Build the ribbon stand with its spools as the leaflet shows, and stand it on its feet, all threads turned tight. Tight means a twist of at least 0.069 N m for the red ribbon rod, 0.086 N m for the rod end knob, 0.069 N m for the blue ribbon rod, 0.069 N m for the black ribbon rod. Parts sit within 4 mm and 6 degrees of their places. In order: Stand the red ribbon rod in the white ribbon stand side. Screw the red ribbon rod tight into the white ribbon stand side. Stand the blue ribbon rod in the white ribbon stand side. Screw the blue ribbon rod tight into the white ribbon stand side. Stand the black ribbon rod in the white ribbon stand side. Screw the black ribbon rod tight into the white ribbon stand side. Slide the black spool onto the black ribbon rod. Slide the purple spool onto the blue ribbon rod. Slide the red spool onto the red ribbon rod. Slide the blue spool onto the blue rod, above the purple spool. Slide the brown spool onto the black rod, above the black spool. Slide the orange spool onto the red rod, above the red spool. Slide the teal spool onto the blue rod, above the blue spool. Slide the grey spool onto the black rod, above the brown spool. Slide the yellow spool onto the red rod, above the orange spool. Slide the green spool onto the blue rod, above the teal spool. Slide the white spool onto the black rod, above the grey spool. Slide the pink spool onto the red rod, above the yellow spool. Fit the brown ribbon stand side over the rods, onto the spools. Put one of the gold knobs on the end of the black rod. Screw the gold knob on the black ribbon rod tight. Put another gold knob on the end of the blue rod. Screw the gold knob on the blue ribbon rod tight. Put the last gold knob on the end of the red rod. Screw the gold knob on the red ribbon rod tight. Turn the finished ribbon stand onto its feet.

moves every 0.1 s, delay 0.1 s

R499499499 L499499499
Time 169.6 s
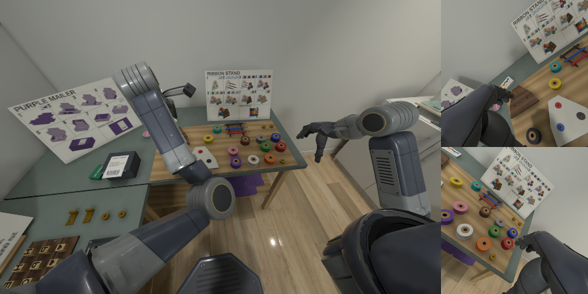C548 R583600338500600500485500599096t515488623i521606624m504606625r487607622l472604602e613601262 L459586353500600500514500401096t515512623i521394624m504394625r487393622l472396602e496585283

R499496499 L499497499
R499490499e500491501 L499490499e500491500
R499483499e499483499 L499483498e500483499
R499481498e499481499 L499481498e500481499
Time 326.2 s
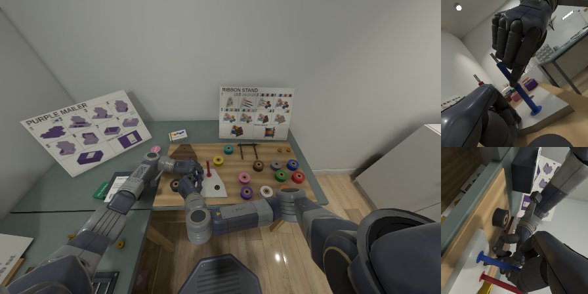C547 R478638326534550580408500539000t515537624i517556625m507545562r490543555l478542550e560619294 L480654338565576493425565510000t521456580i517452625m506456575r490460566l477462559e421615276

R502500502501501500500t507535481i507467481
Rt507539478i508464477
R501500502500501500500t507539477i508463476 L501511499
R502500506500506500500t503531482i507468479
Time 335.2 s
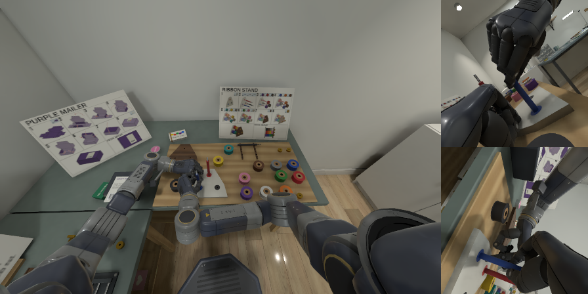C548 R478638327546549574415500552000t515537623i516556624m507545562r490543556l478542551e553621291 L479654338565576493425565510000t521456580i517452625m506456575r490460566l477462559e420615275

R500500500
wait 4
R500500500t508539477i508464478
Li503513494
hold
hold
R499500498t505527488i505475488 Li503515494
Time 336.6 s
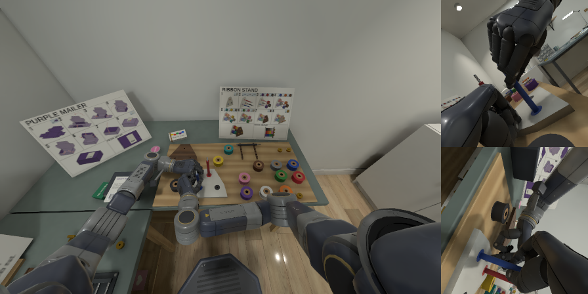C548 R478638327546549574415500553001t515536624i516558625m507545562r490543556l478542551e552621291 L479654338565576492425565510000t521456580i517453624m506456575r490460566l477462559e420615275

R499497499t501494500i500504500m500500501r500500501l500499501 Li503513495
R500486500t500493500i499507500m500499505r500497503l500498503
R501471501m500497506r500498506l501498506
R503455503500501501500i499502500m500499505r500500505l500499503
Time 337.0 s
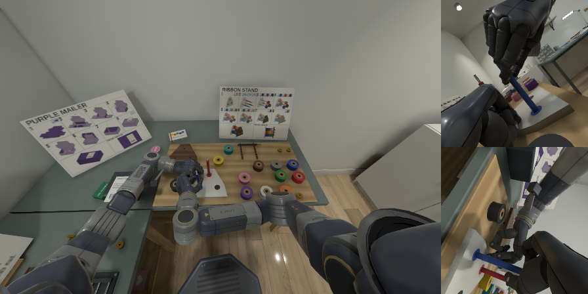C547 R478634326546550574415500552010t515529624i515565625m507545565r490541558l478541553e551621292 L480654338565576493425565510000t521456580i517453624m506456575r490460566l477462559e420615276

R507446508498502503500m500498505r500500503l501498503e490485518
R520455521494506510500t500500501r500500502l501499503e505489513
R534472535490511517500m500499503r500500502l501499504
R542494543488514521500m499500502r500500502l500500502
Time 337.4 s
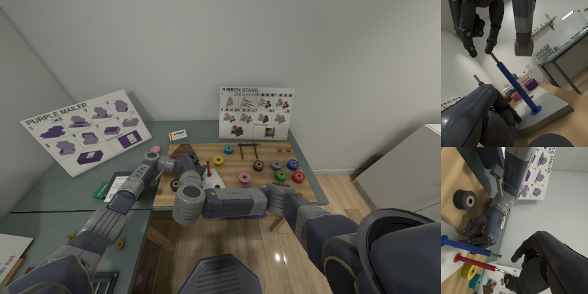C547 R484614333544559568419495558012t515527624i515566625m507542571r490541563l479539557e550616297 L480654338565576493425565510000t521456580i517453624m506456575r490460566l477462559e421615276

R544511544487514523500r500500502l500500501 Li502512495
R544518545487514524500m500501502l500500501
R545519545487515523500r500499501
R545520544487515523500r500499501e519507482 Li498511495
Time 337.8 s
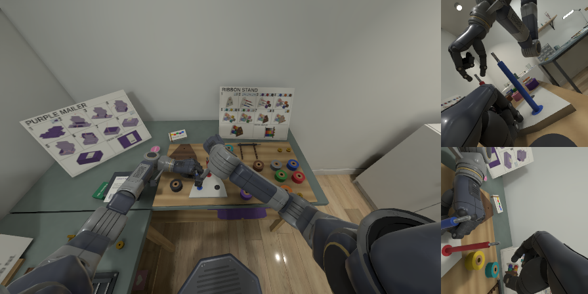C548 R500618349533582547435484574011t515528625i515566625m506542572r490541565l479539559e564622288 L479654339565576493425565510000t521456580i521453624m506456575r490460566l477462559e420615276

R545520544487514523500m500501501e517503488
R545520544487514523500e513500494 L500511495i495510496
R545520544487514523500e511496501
R545520544487514524500e510493507 L499510496i497510495
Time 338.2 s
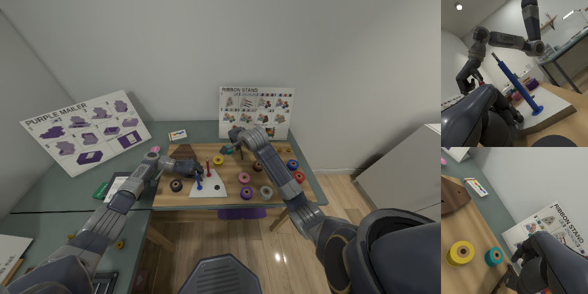C548 R522629370506598521463483591012t515528625i515565625m507543574r490540566l479539560e570624283 L479654338565576492425565509000t521456580i519454624m506456575r490460566l477462559e420615276

R545522544487514523500e509489512 Li502510496
R545522544488514522500e508486517 L501510499
R542520540489513521500e507483520
R532516530491510517500
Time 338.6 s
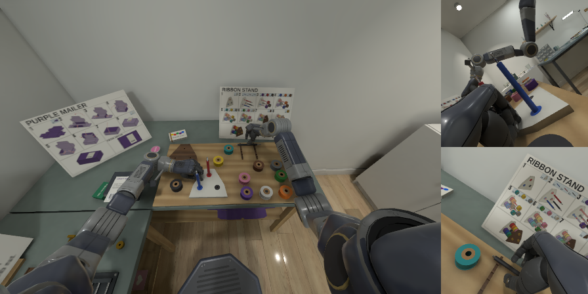C548 R539637386477597505485491599012t515528625i515565625m507543574r490540566l479539560e575619288 L479654338565576492425565510000t521456580i517453624m506456575r490460566l477462559e420615275

R521511520494507511500
R509506510497504505500 Li501509496
hold
hold
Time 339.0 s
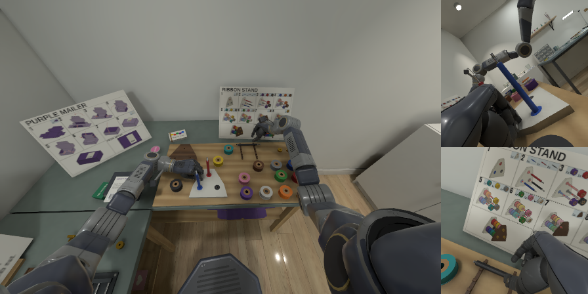C548 R549642396459591499498500600012t515528625i515565625m507543574r490540566l479539560e576613294 L479654338565576492425565510000t521456580i517453624m506456575r490460566l477462559e420615275

R499500500
R499502500 Li502511495
R499509501500499499500
R498517501 Li501510496
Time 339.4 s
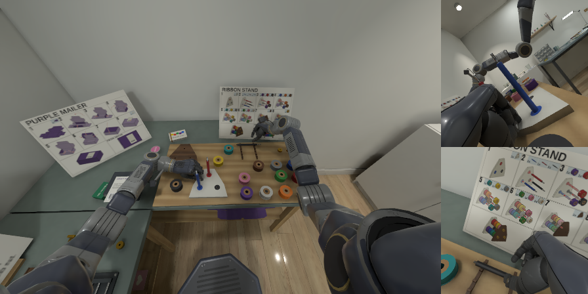C548 R549643396459591500498500600012t515528625i515565625m507543574r490540566l479539560e576613294 L479654338565576492425565510000t521456580i517452624m506456575r490460566l477462559e420615275

R498520501
R499520500
R500518500
R500515500
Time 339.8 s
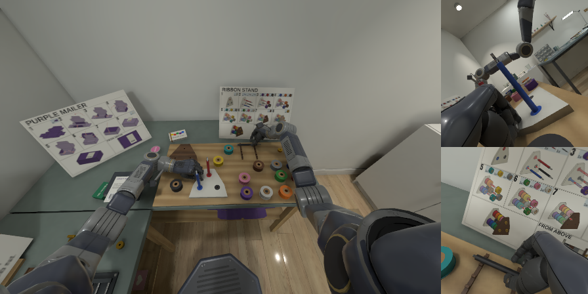C548 R548652396460592499497500600012t515528625i515565625m507543574r490540566l479539560e575615294 L479654338565576492425565510000t521456580i517452625m506456575r490460566l477462559e420615275

R500508500
hold
hold
Rt500505500i500497501
R500500500499501500500t500506500
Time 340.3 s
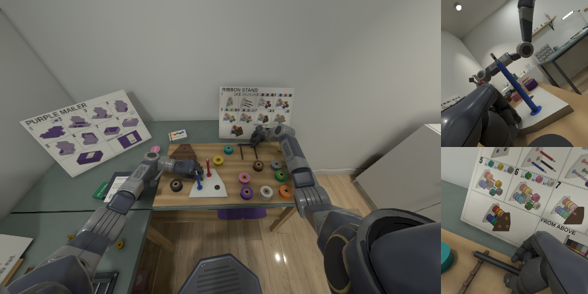C548 R548654396460592499497500600012t515528625i515565625m507543574r490540566l479539560e574615293 L479654338565576492425565510000t521456580i517452625m506456575r490460566l477462559e420615275

Rt500506500i501495500
R499500500500499500500t500506500i501493500
Rt500500499i501493500
R500500500500500500500i500494500
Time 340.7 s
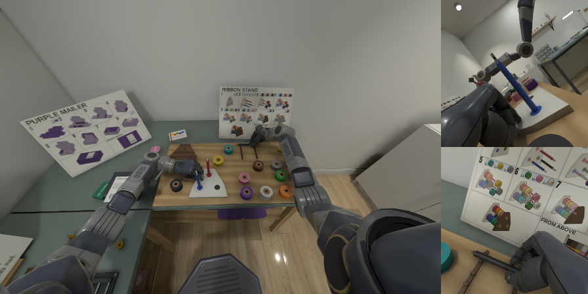C547 R548654396460592499497500600003t515533625i516559626m507543574r490540566l479539560e574615294 L479654338565576492425565510000t521456580i517452625m506456575r490460566l477462559e420615275

Ri501493499
Rt501508499i501494498l500500499
Rt501516496i502490496m500500497r500500497l500500498
Rt502521494i503486494l501500497
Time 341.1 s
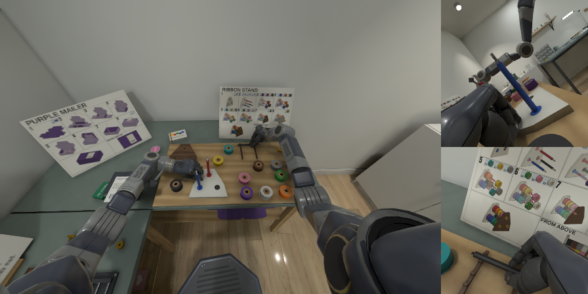C548 R548654396460592499497500600003t515531624i516555626m507543574r490540566l479539560e574615294 L479654338565576492425565510000t521456580i517452625m506456575r490460566l477462559e420615275

Rt502518494i503484493m500500497r500500497
R500498500m500500497r500500497l501501497
R499486500m500500497r500500497
R498473499501498499500m500500497r500500497l500500498
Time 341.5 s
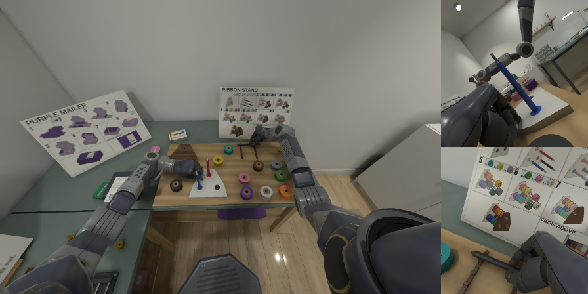C548 R548654396460592498497501600000t515535624i517556626m507543570r490540562l479539556e574615293 L479654338565576492425565510000t521456580i517452625m506456575r490460566l477462559e420615275

R494463493505490496500m500500497r500500497l500500498
R488461485508480492500
R484472479511473489500m500500497r500501498l500501498e509499496
R482486476512470488500
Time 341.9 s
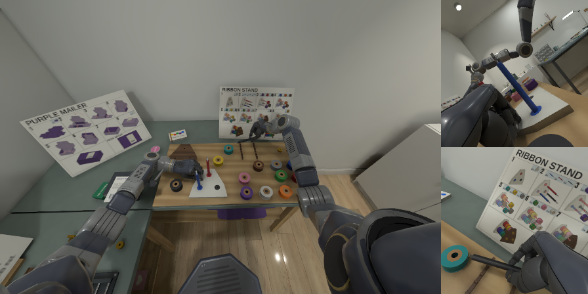C548 R545638392468595500477492597000t515535624i517556626m507544566r491540559l479540553e576614293 L479654338565576492425565510000t521456580i517452625m506456575r490460566l477462559e420615275

R481494474512469488500
R480495473513468489500m500501498r499501499l500501499
R480495473513468488500
R481495474512468488500
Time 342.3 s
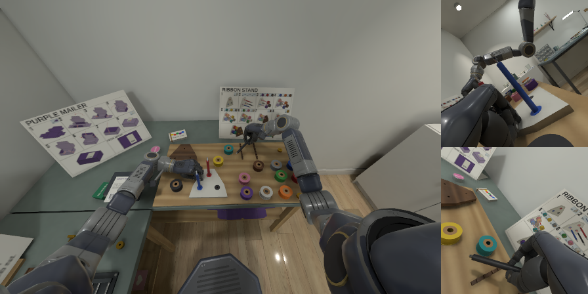C548 R537635381485599509433484572000t514535624i517556626m507544564r490541557l478541552e578616290 L479654338565576492425565510000t521456580i517452625m506456575r490460566l477462559e420615275

R482496473512468488500t504517495m500501499r500501499l500501499
R482496473513468489500
R481495473513468491500e505500497
R482495472513468493500e505501496
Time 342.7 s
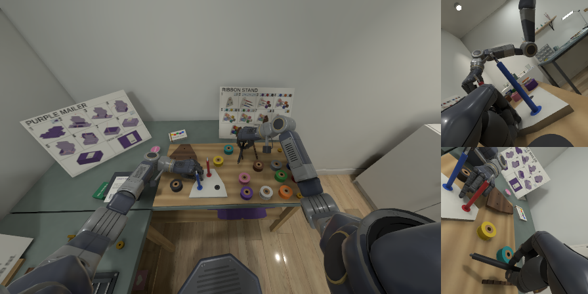C547 R529633369495597524405488529001t515535625i517556626m507545563r490542556l478542551e579618287 L479654338565576492425565510000t521456580i517452625m506456575r490460566l477462559e420615276

R483496472514467497500e503504493
R483496472514467501500e501506491
R485496473514468506500e500506490
R486496473514468509500
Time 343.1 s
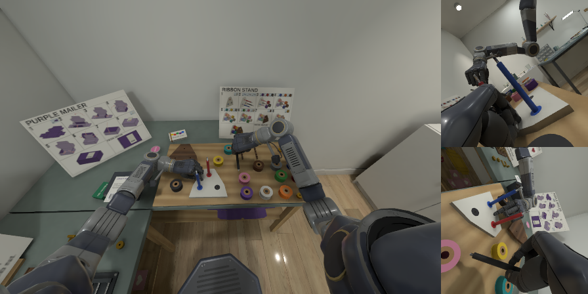C547 R521630358482590540403491477001t515535625i517556626m507545563r490542556l478542551e581619284 L479654338565576492425565510000t521456580i517452625m506456575r490460566l477462559e420615276

R486497474513468512500
R486497476511468513500
R486497477511468514500
R486497478511468514500
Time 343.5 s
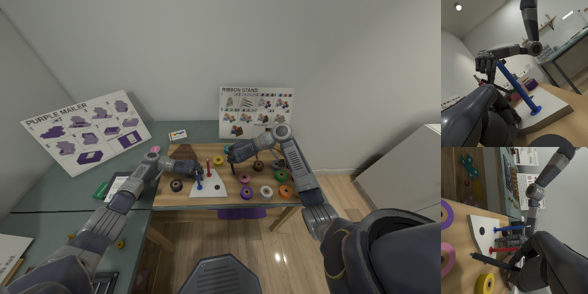C547 R513628346447575539428485432001t515535625i517556626m507545563r490542556l478542551e579622281 L479654338565576492425565510000t521456580i517452625m506456575r490460566l477462559e420615276

R486498478511469514500
R485497478512469514500
R485497478512469513500
R485499480511470513500e498488519
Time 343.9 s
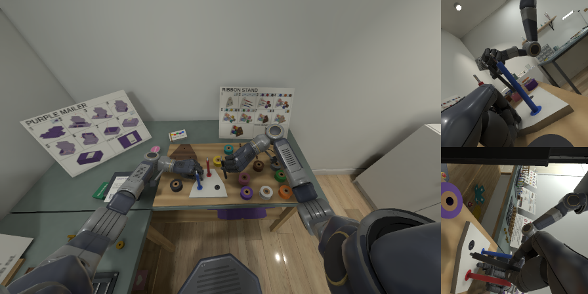C547 R505626335418555519471489405001t515535625i517556626m507545563r490542556l478542551e577621284 L479654338565576492425565510000t521456580i517452625m506456575r490460566l477462559e420615276

R487505484509475511500e502487518
R491511488506482507500e498492512
R495515493503490504500
R498516498
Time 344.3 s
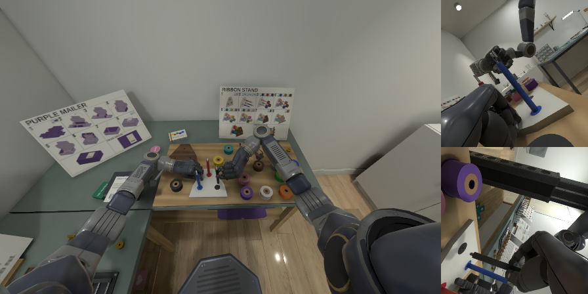C548 R501628328409542497503499400001t515535625i517556626m507545563r490542556l478542551e576616291 L479654338565576492425565510000t521456580i517452625m506456575r490460566l477462559e420615275

R500511500
hold
hold
hold
R501501500497500501500
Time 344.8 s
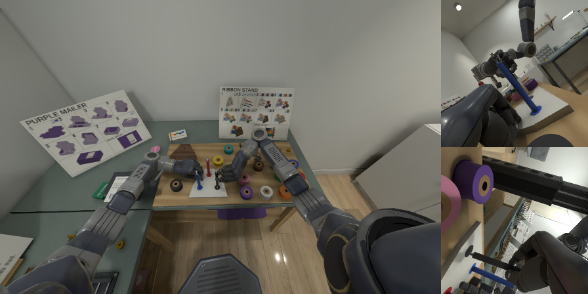C547 R500632328409541494506499400001t515535625i517556626m507545563r490542556l478542551e575617291 L479654338565576492425565510000t521456580i517452625m506456575r490460566l477462559e420615276

R501503501495500502500t504517494r500501499
R501503501496500501500
Li501509496
R500500500
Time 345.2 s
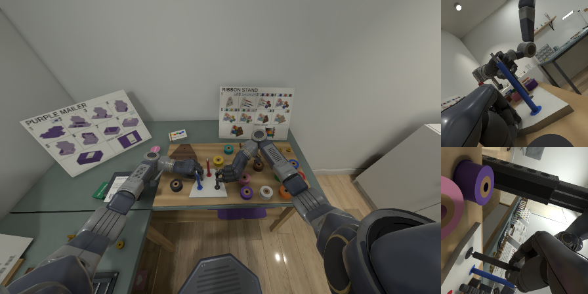C547 R500633328408539493506495400001t516535625i517556626m507545563r490543556l478542551e574617291 L479654338565576492425565510000t521456580i517452625m506456575r490460566l477462559e420615276

hold
Li502511495
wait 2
R499500501 Li501510496
R498499503 Li502511496
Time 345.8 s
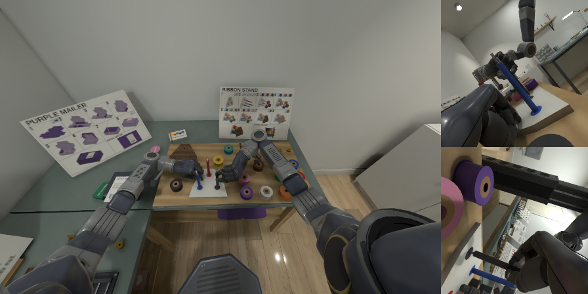C547 R500633328408540492506494400001t516535625i517556626m507545563r490543555l478542551e574617291 L479654338565576492425565510000t521456580i517452624m506456575r490460566l477462559e420615276

Li501510496
R500500501 Li502511496
Li501509496
Li501508497
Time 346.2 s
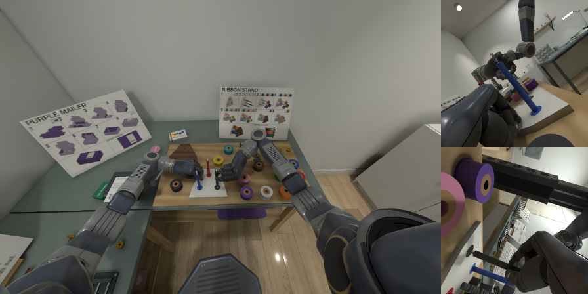C548 R500633329408540492506494400001t516535625i517556626m507545563r490543555l478542551e574617292 L479654338565576492425565510000t521456580i517453624m506456575r490460566l477462559e420615275

Li501509496
hold
Li501510496
R500501500
Li502511496
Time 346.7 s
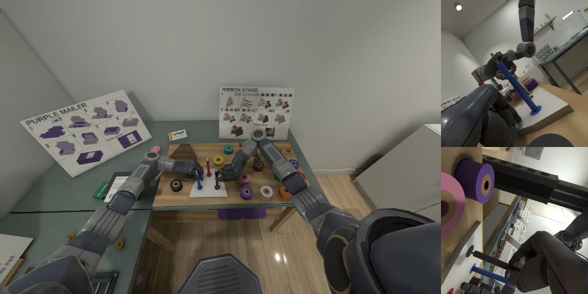C547 R500633329408540492506494400001t516535625i517556626m507545563r490543555l478542551e574617292 L479654338565576492425565510000t521456580i517452625m506456575r490460566l477462559e420615276

R500502499 Li501510496
R500503499
R500503500
R500503500
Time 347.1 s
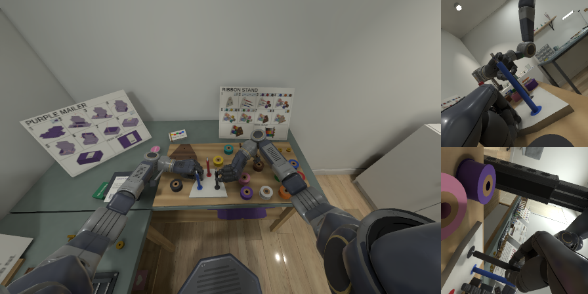C547 R500634328408539492506494400001t516535625i517556626m507545563r490543555l478542551e573617292 L479654338565576492425565510000t521456580i517453624m506456575r490460566l477462559e420615276

R500502500 Li501508497
hold
hold
Rt503512496i501487495
R499500501499500500500t501504499i500496499
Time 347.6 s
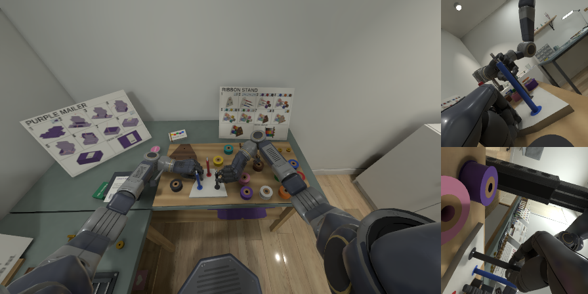C547 R500634328408539492506494400000t516536624i517557626m507545563r490543555l478542551e573617292 L479654338565576493425565510000t521456580i517453624m506456575r490460566l477462559e420615276

Rt500499500i500501500
R499500501500500501500t500498500i500502500
Rt500496500i500502500
R500499500t500495500i500503500
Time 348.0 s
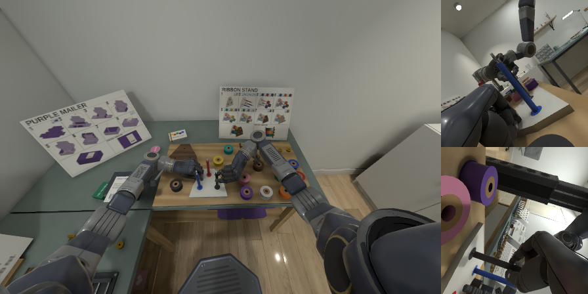C547 R500634328408539492506493400002t516535624i517559626m507545563r490543555l478542551e573617292 L479654338565576493425565510000t521456580i517453624m506456575r490460566l477462559e420615276

R501489499502500499500i499505499m500499505r500498504l501498502 Li501508497
R501480499505500497500m500499504r500499503l500499503
R500477499506499490500i499502499m500499508r500498507l501498506e510487510
R499479500505498482500t499499500i499500500m500500504r500499504l500499504e514474521
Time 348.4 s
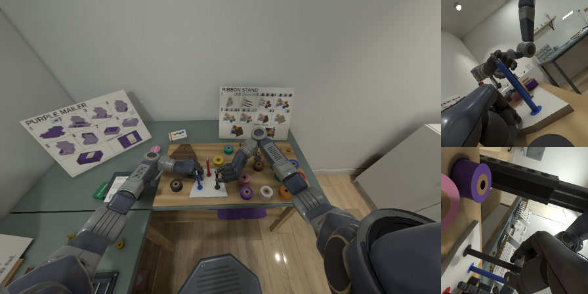C548 R500630328409541493506497400009t516530624i516564625m507544566r490541558l478541553e574616292 L479654338565576492425565510000t521456580i517452624m506456575r490460566l477462559e420615275

R498484500503498475500m499501504e513462530
R496489500502498471500m499500502r500500502l500500502e506455535
R495491499503497470500m500500502e498447537
R495492499503497469500m500500502r500500502e489445534 Li501507497
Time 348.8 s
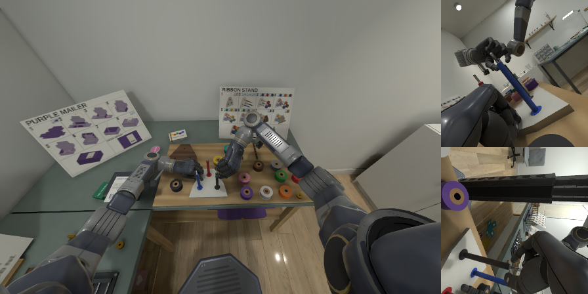C547 R500624328429571494509500400010t515529624i515565625m506545571r490540562l478540557e579601304 L479654338565576493425565510000t521456580i517452624m506456575r490460566l477462559e420615276

R495495500504497469500m500500502r500500502l500500502e478447530
R495498500504496470500r500500502e469449526 Li500507497
R495499499504496471500e462451521 Li501507497
R495501499505496473500m500499501e459460514
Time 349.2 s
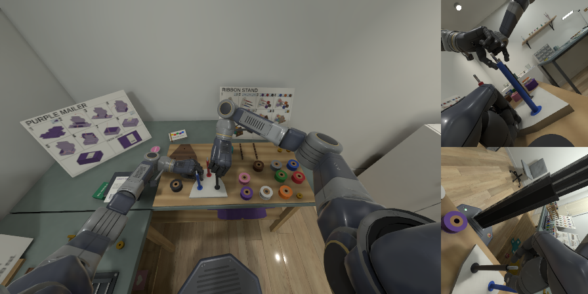C548 R499623328470595496515500401010t515529624i515564625m506544573r490540565l478539559e570578317 L479654338565576493425565510000t521456580i517453624m506456575r490460566l477462559e420615275

R496506499504496481500e466479507
R498511500502495490500m500500501e476492503
R500509500501497496500e489496501
R501503500500499499500
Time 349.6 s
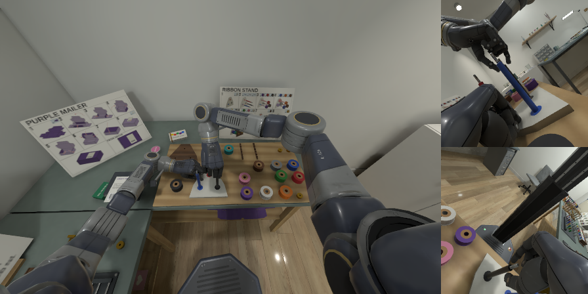C548 R499626328500600500521500402010t515529624i515564625m506543574r490541566l478540560e557566321 L480654338565576493425565510000t521456580i517453624m506456575r490460566l477462559e421615275

hold
Li500506497
Rt500504500i500496500 Li500505497
Rt500505500i500495500 Li500505498
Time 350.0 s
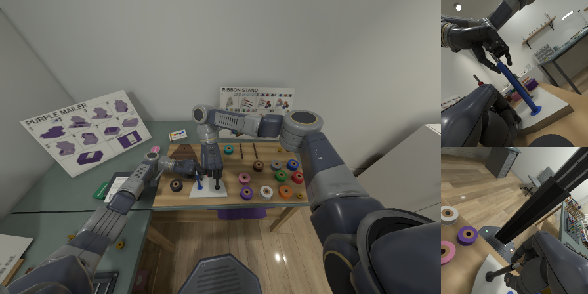C548 R499626328501600500522500402010t515529624i515564625m506544574r490541566l478540560e555566321 L480654338565576493425565510000t521456580i517453624m506456575r490460566l477462559e420615275

Rt500505500i500495500 Li500504498
R500501500500501500500t500505500i501494500
Rt500504500i501495500 Li499503498
R501500500500501500500t500501499i500498499 Li499503498
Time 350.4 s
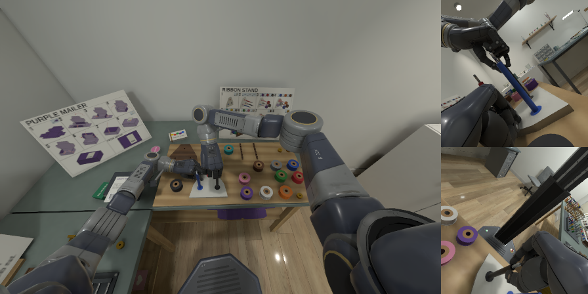C548 R499627328501600500521500402002t515534625i516559626m506544575r490541566l478540560e556566321 L480654338565576493425565510000t521456580i517453624m506456575r490460566l477462559e420615275

Rt501507497i501492497m500500498r500500499l501500499 Li499502499
R500500500500501501500t501514495i502486494m500500497r500500497l501500497 Li499501499
R500500500500505500500t502517494i503483493
R501500500500522500500m500500497r500500497 Li498501499
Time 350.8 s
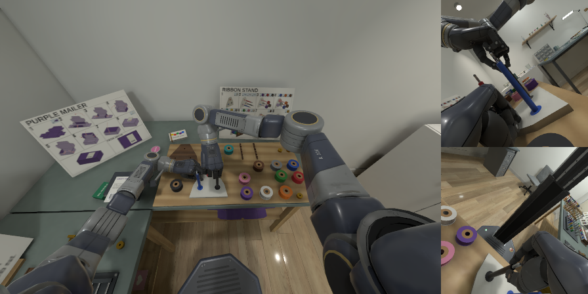C548 R499627328500600500519500402000t515536624i516557625m506544572r490541564l479540558e556566321 L479654338565576493425565510000t521456580i517452625m506456575r490460566l477462559e421615275

R501500500501541500500i503484494m500500497r500500497l501500498e537505495 Li498501499
R501500500501551500500m500500497l501500498 Li498501499
R501500500500553501500m500500497r500500497l500500498e550506487 Li498501499
R501500500500554501500m500500497r500500497l500500498 L502510498i498500499
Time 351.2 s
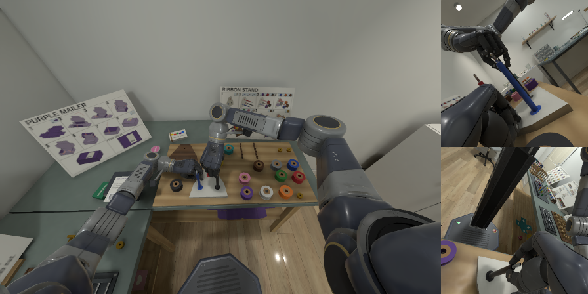C548 R499626328501600501458501409000t514536624i517557625m506544569r490540561l479540555e570568319 L479654338565576493425565510000t521456580i517451625m506456575r490460566l477462559e420615275

R501500500500555501500e550499479
R500500500500555501500t504516495m500500497r500501498l500501498 Li498500499
R501500500501553500500e537481480 Li498500499
R500499500501544501500e523470487 Li498500499
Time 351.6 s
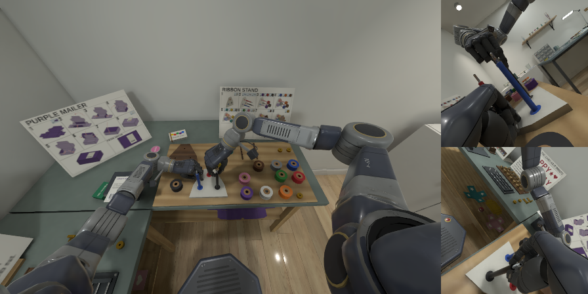C548 R499627328501600500408501460000t513536624i517557625m506544566r491540558l479540553e590568311 L479654338565576493425565510000t521456580i517450625m506456575r490460566l477462559e420615275

R500500500501536501500t505516494m500501498r499501499l500501498e509463493 Li498500499
R500500500500532500500 Li498499499
R501500500500530500500
R501500499500528500500t505516494i502485494m500500499r500501499e491473501
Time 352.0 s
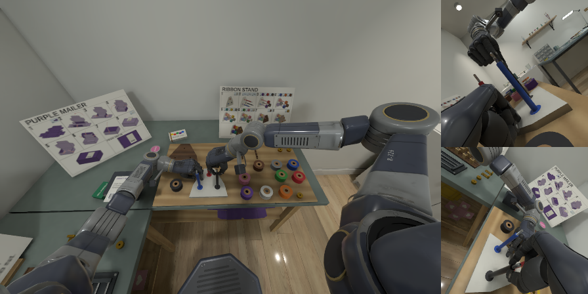C548 R499626328501600500403501524000t514536624i517557625m506545564r490542557l478541551e596552307 L479654338565576493425565510000t521456580i517450625m506456575r490460566l477462559e420615275

R501500499500527500500e496492502
R500500499500527501500 L503510498
R500500499500530500500
R500500499500537500500
